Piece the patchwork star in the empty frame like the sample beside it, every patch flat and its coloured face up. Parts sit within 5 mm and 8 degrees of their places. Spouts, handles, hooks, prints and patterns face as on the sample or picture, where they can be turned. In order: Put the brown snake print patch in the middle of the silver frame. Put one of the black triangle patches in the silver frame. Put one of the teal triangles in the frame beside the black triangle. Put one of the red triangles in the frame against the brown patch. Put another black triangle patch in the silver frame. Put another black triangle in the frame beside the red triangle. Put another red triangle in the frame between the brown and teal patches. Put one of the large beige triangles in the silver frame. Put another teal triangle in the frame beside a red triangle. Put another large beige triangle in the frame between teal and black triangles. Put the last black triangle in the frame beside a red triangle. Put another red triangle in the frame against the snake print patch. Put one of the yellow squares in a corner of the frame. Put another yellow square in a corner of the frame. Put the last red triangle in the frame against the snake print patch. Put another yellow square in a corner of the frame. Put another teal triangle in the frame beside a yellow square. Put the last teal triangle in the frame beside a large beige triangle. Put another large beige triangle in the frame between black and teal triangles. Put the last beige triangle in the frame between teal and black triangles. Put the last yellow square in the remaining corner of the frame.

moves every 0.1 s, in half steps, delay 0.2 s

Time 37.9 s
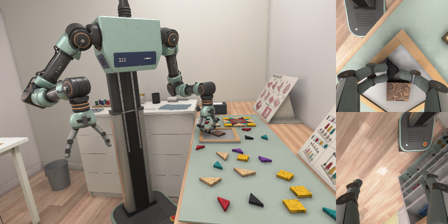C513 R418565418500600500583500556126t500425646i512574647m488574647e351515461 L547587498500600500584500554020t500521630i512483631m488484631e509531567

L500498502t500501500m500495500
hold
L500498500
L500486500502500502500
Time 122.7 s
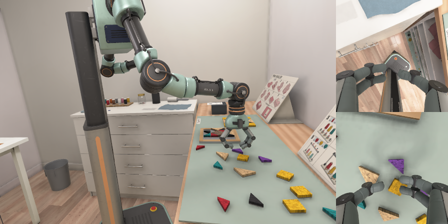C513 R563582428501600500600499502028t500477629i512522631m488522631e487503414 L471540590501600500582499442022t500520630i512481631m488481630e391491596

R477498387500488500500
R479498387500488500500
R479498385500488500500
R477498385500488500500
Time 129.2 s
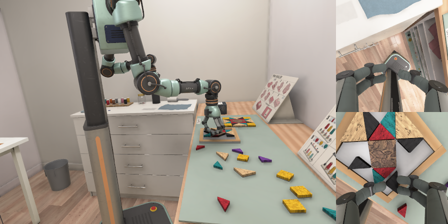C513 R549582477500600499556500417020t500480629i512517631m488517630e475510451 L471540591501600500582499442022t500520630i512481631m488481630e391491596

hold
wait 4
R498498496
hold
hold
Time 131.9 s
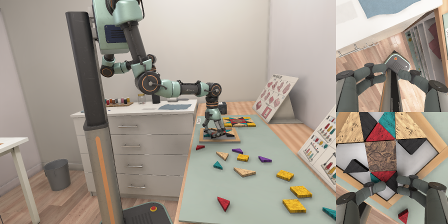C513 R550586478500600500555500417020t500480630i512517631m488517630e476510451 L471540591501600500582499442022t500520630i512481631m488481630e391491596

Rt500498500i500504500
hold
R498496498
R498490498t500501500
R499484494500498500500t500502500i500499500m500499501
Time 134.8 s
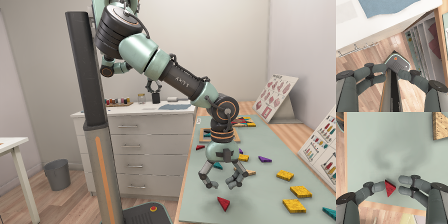C513 R532583368500600500600500509024t500479630i512520631m488520631e472473374 L471540590501600500582499442022t500520630i512481631m488481630e391491596

R497502494498498500500
hold
hold
hold
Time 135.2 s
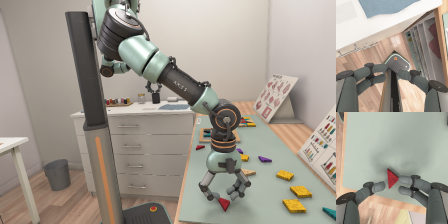C513 R531585362500600500599500515024t500479630i512520631m488520631e472475375 L471540590501600500582499442022t500520630i512481631m488481630e391491596

hold
hold
R500496504
hold
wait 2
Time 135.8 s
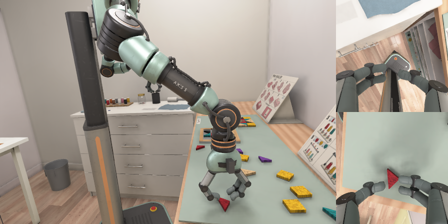C513 R531585362500600500599500515024t500479630i512520631m488520631e472475375 L471540590501600500582499442022t500520630i512481631m488481630e391491595

R498508502
R498518502
R498520502
R498516500t500504500i500495500m500496500
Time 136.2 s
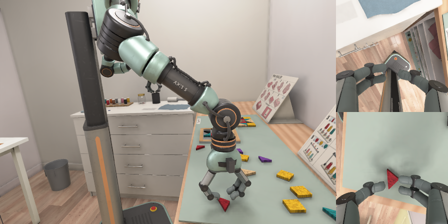C513 R531586363500600500599500515024t500479630i512520631m488520631e472475375 L471540590501600500582499442022t500520630i512481631m488481630e391491595

R498508500m500495500
Rt500504500i500494500m500495500
Rt500504500i500494500m500495500
Ri500494500m500495500
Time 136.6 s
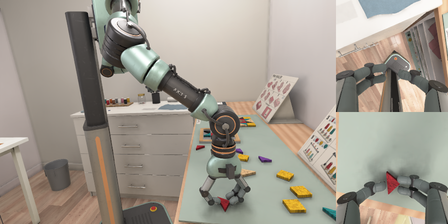C513 R531589363500600500599500515019t500481630i512517631m488517631e473479378 L471540590501600500582499442022t500520630i512481631m488481630e391491595

Rt500499499i500499499m500499500
Rt500501498i500498498m500498499
Rt500504497i500497497m500497498
R500496502t500505497i500496498m500497498
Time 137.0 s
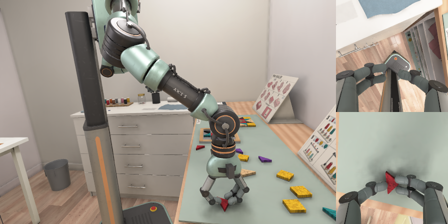C513 R531589363500600500599500515014t500483631i512513632m488514632e473479378 L471540590501600500582499442022t500520630i512481631m488481630e391491595

R500492502
R498486500500504498500t500506498i500495498m500495498
R498482502500510498500
R499476508500516500500t500506497
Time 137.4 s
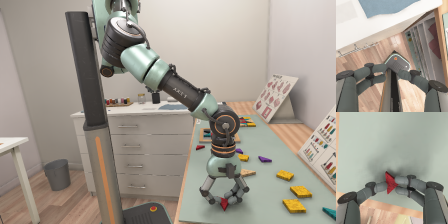C513 R531589363500600500599500515014t500483629i512513631m488514631e473479378 L471540590501600500582499442022t500520630i512481631m488481630e391491595

R504472517500520500500
R509474533500522500500
R513478550500524500500
R517484570500524500500
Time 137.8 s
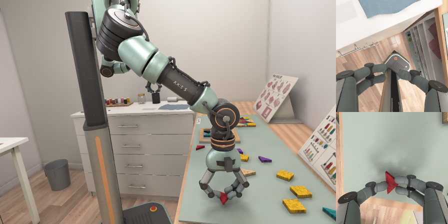C513 R531585364500600500600500505014t500483630i512513631m488514631e472474375 L471540590501600500582499442022t500520630i512481631m488481630e391491595

R522492584500524500500
R525496597502524500500
R526498601500524500500
R526498601500524500500
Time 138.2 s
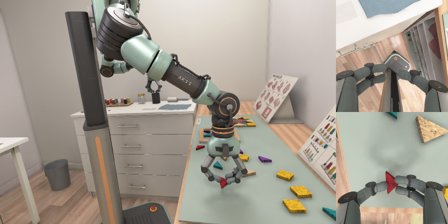C513 R535581378500600500599500488014t500483630i512513631m488514631e471475375 L471540590501600500582499442022t500520630i512481631m488481630e391491595

R526498601500524500500
R528498603500524500500
R526498601500522500500
R526498601500522500500
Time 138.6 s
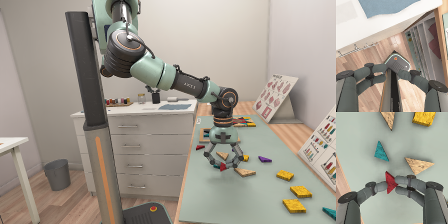C513 R541581399500600500596500470014t500483630i512513631m488514631e471487385 L471540590501600500582499442022t500520630i512481631m488481630e391491595

R526500601500524500500
R526500601500524500500
R526498603500524498500
R525498599500522498500
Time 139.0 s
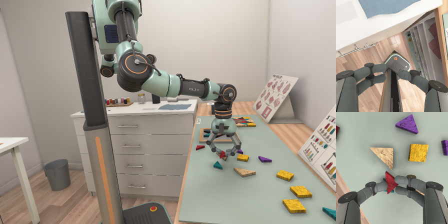C513 R547581420500600500589500455014t500483630i512513631m488514631e474499401 L471540590501600500582499442022t500520630i512481631m488481630e391491595

R525498599500524500500
R526498601500524500500
R527498599500524500500
R527500599500524500500
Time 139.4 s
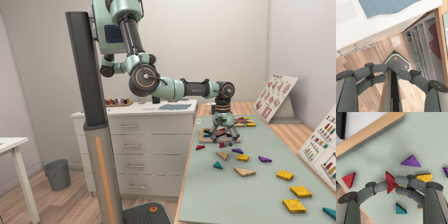C513 R553581442500600500580500440014t500483630i512513631m488514631e478507420 L471540590501600500582499442022t500520630i512481631m488481630e391491595

R527498599500524500500
R525498595500522500500
R522500586500522498500
R517502570500520498500
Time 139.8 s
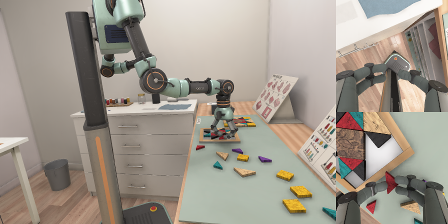C513 R558582460500600500570500428014t500483630i512513631m488514631e484509440 L471540591501600500582499442022t500520630i512481631m488481630e391491595

R511504549500518500500m500495497
R507504529502512500500
R505502515
R500502504
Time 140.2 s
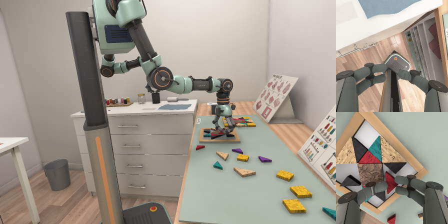C513 R563582478500600499557499418014t500483630i512513631m488514631e490506452 L471540591501600500582499442022t500520630i512481631m488481630e391491596

hold
R498500498500502500500
hold
hold
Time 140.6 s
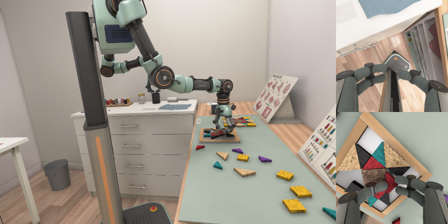C513 R564583480500600500555500416014t500483630i512513631m488514631e491506454 L471540591501600500582499442022t500520630i512481631m488481630e391491596

hold
hold
hold
R498498496
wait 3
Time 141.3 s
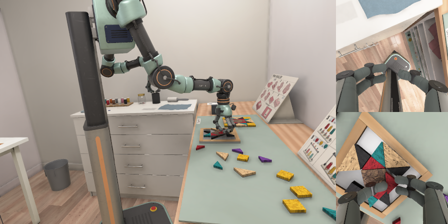C513 R564583480500600500554500416014t500483630i512513631m488514631e491506454 L471540591501600500582499442022t500520630i512481631m488481630e391491596

R498502496500498498500
R498504496500496498500
R498506496
R498508498500498500500
R500508500
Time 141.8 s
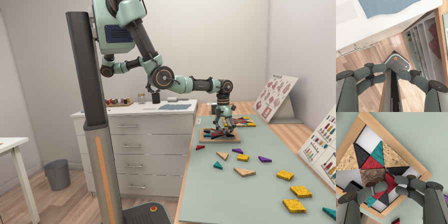C513 R564583480500600500555500416014t500483630i512513631m488514631e490506453 L471540591501600500582499442022t500520630i512481631m488481630e391491596

R502508504
hold
Rt500504498i500497499m500496497
Rt500501499i500499499m500498499
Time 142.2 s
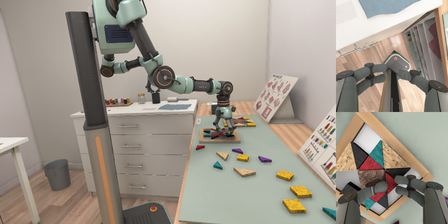C513 R564585480500600500556500417014t500483630i512513631m488514631e491506454 L471540591501600500582499442022t500520630i512481631m488481630e391491596

R498498498t500499500i500501500m500501500
Rt500498500i500502500m500502500
Rt500496500i500504500m500504500
Rt500498500i500505500m500504500
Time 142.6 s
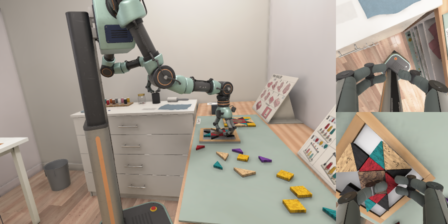C513 R564586480500600500556500417014t500482630i512513631m488514631e492506454 L471540591501600500582499442022t500520630i512481631m488481630e391491596

Ri500503500
R500496498t500501500
R498486498
R498476498502502500500t500498500i500504500m500503500
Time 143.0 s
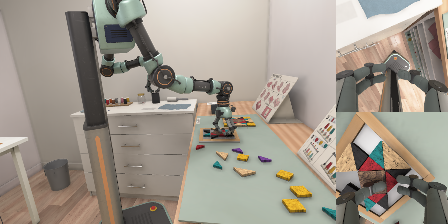C513 R564586480500600500556500417021t500480630i512518631m488518631e492506454 L471540591501600500582499442022t500520630i512481631m488481630e391491596

R498474500502508500500t500490500i500510500m500510500
R500474498500516500500
R498476498500518502500
R498478498500518500500t500498500
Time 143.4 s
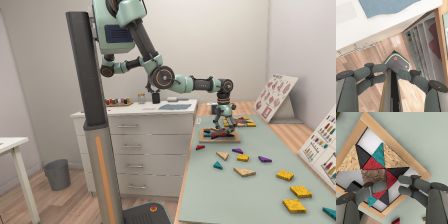C513 R564582480501600501554500416027t500477630i512522631m488521631e491506453 L471540591501600500582499442022t500520630i512481631m488481630e391491596

R498486498500512500500
hold
hold
hold
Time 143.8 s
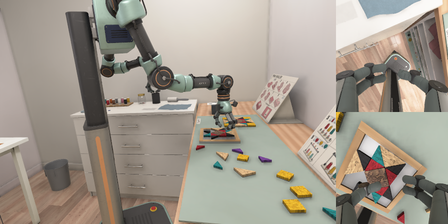C513 R564578480500600500544500410040t500471630i512528631m488528631e490506453 L471540591501600500582499442022t500520630i512481631m488481630e391491596

B499497504
B495490516
R498498498 B490479533
B486468548
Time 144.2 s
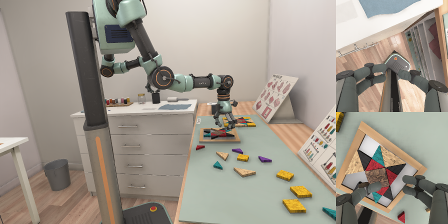C513 R564578481500600500544500410040t500471630i512528631m488528631e490506453 L470540591501600500582499443022t500520630i512481631m488481630e391491595

B483460560
B481454569
B481454570
B482455568
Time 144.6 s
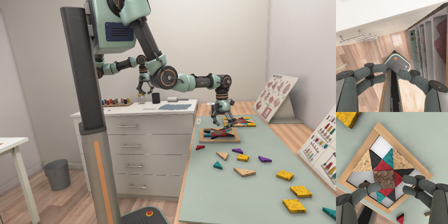C513 R563578486500600500557500418040t500471630i512528631m488528631e494506448 L454540580501600500590499455022t500520630i512481631m488481630e377491576

B484462560
B487470548
B491479534
B496490516
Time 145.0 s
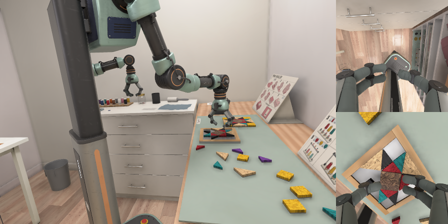C513 R562578491500600500572500430040t500471630i512528631m488528631e501506442 L437540563501600500596499473022t500520630i512481631m488481630e362491545

hold
hold
hold
hold
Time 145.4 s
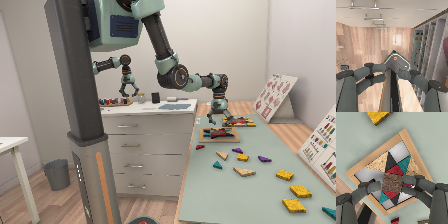C513 R562578493500600500575500433040t500471630i512528631m488528631e504506440 L433540560501600500597499477022t500520630i512481631m488481630e358491534

hold
hold
hold
hold
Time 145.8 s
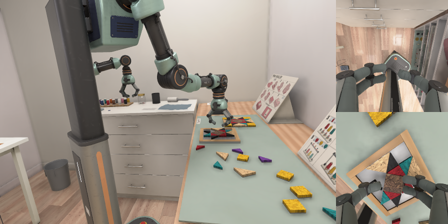C513 R561578494500600500575500433040t500471630i512528631m488528631e503506441 L433540560501600500597499477022t500520630i512481631m488481630e358490535

hold
R500500474500504500500
R504502442500510500500
R506504412500516500500
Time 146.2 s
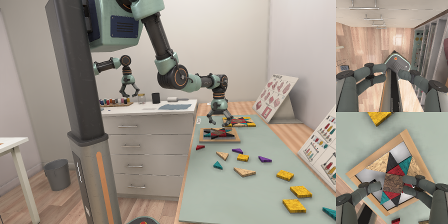C513 R561578493500600500574500433040t500471630i512528631m488528631e503506440 L433540560501600500597499477022t500520630i512481631m488481630e358491535

R508502400500518500500
R508504392500520500500
R511504389500520500500
R511504391500520500500
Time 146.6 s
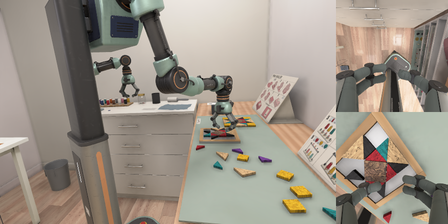C513 R563579475500600500566500425040t500471630i512528631m488528631e502509427 L433540560501600500597499477022t500520630i512481631m488481630e358490535

R511504391500520500500
R508504394500520500500
R509504390500520500500
R508504394500520500500
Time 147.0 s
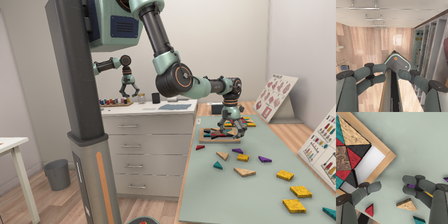C513 R565580453500600500555500416040t500471630i512528631m488528631e504507406 L433540560501600500597499477022t500520630i512481631m488481630e358491535

R509504390500520500500
R508504394500520500500
R508504392500520500500
R508504392500520500500
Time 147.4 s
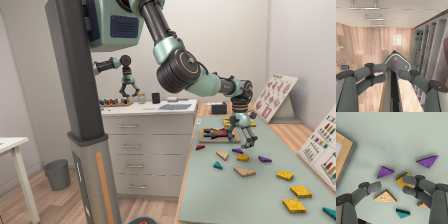C513 R567581433500600500543500410040t500471630i512528631m488528631e507500386 L433540560501600500597499477022t500520630i512481631m488481630e358491535

R508504392500520500500
R506502394500520500500
R506500394500520500500
R508500392500520500500
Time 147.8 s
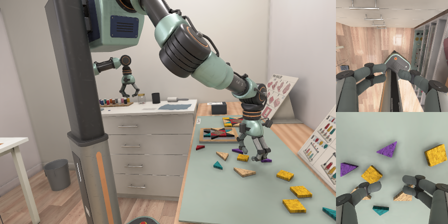C513 R569582408500600500528500404040t500471630i512528631m488528631e511488370 L433540560501600500597499477022t500520630i512481631m488481630e358491535

R508498394500520500500
R508498392498520500500
R508498394498520500500
R508498392500520500500
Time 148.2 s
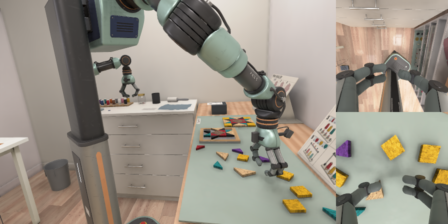C513 R571582388500600500515500401040t500471630i512528631m488528631e514475361 L433540560501600500597499477022t500520630i512481631m488481630e358491535

R508500398500518498500
R505508406500516498500
R503514426500514500500
R502512454500510500500
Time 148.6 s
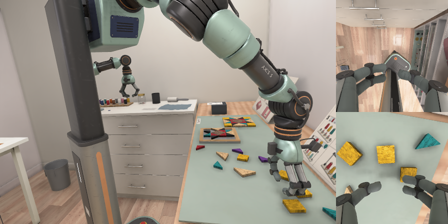C513 R573583364500600500500500400040t500471630i512528631m488528631e517468357 L433540560501600500597499477022t500520630i512481631m488481630e358491535

R500506478
R499500494498502500500
hold
hold
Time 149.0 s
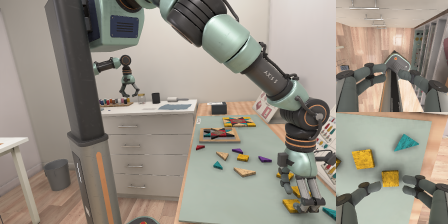C513 R574585355500600501494501400040t500471630i512528631m488528631e517471359 L433540560501600500597499477022t500520630i512481631m488481630e358491535

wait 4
R498498502
hold
hold
hold
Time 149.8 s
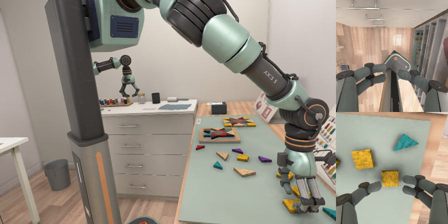C513 R574585355500600500493500400040t500471630i512528631m488528631e517471359 L433540560501600500597499477022t500520630i512481631m488481630e358491535

R500504504500498500500
R501508508
R501510508
R500510502
R500514500
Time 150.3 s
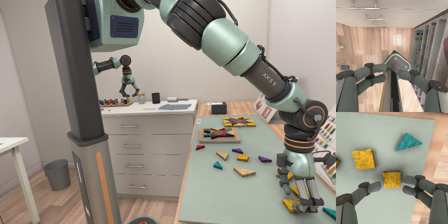C513 R574586356500600500494500400040t500471630i512528631m488528631e517473360 L433540560501600500597499477022t500520630i512481631m488481630e358491535

R498516500t500506499i500495499m500495499
Rt500507499i500494499
Rm500495500
Rt500499500i500499500m500499500
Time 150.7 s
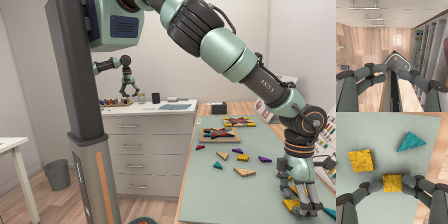C513 R574590356500600500494500400035t500474630i512526631m488526631e516476363 L433540560501600500597499477022t500520630i512481631m488481630e358491535

Rt500501499i500499500m500499500
Ri500498499m500498499
Rt500503499i500497499m500497499
R498498502
R498496502
R498494500500498498500
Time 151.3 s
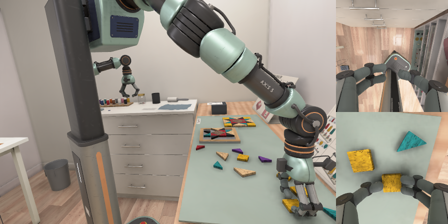C513 R574589356500600500494500400032t500475629i512524630m488524630e516477363 L433540560501600500597499477022t500520630i512481631m488481630e358491535

R500486498500494498500t500504498i500496499m500497499
R500480500500488500500t500505498m500496499
R499476508500478500500
R496472518500470500500
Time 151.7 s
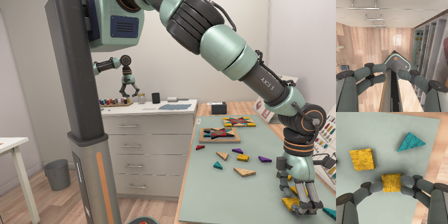C513 R574588356500600500496500400032t500475630i512524630m488524630e516475361 L433540560501600500597499477022t500520630i512481631m488481630e358491535

R497472534500468500500
R497476552500468500500
R497484572500468500500
R496492588502468500500
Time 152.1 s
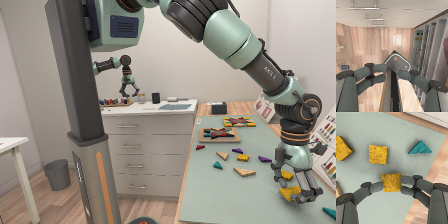C513 R574583360500600500515500401032t500475630i512524630m488524630e517469358 L433540560501600500597499477022t500520630i512481631m488481630e358491535

R494496602502470500500
R495498610500468500500
R495498612500468500500
R495498610500468500500
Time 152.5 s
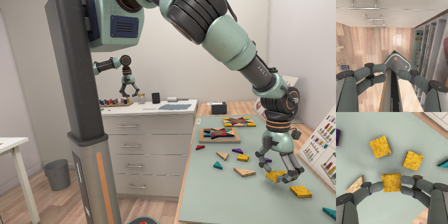C513 R573581380500600500540500408032t500475630i512524630m488524630e517470358 L433540560501600500597499477022t500520630i512481631m488481630e358491535

R496498608500470500500
R495498610500470500500
R495498610500468500500
R493500610500468500500
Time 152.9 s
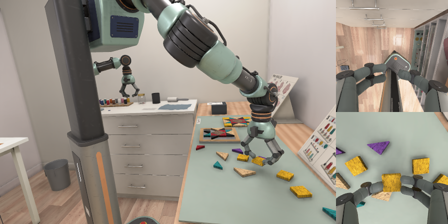C513 R573581401500600500558500418032t500475630i512524630m488524630e514482366 L433540560501600500597499477022t500520630i512481631m488481630e358491535

R493498610500468500500
R493498612502468500500
R495498612500468500500
R495500610500468500500
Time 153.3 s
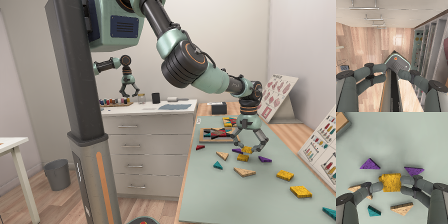C513 R572581427500600500577500436032t500475630i512524630m488524630e511496381 L433540560501600500597499477022t500520630i512481631m488481630e358491535

R495498612500468500500
R494498608500468500500
R494498604500468500500
R495500590500470500500
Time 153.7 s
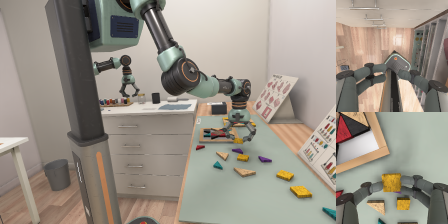C513 R571581451500600500590500456032t500475630i512524630m488524630e509505401 L433540560501600500597499477022t500520630i512481631m488481630e358491535

R497502572500472500500
R497504550500478500500
R497504530502486500500
R498502516502492498500
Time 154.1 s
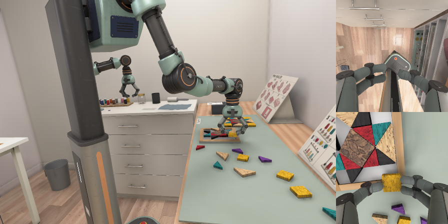C513 R570582467500600500597500474032t500475630i512524630m488524630e509507420 L433540560501600500597499477022t500520630i512481631m488481630e358491535

R498502504
R498502500
R500500498500500500500
R500500498
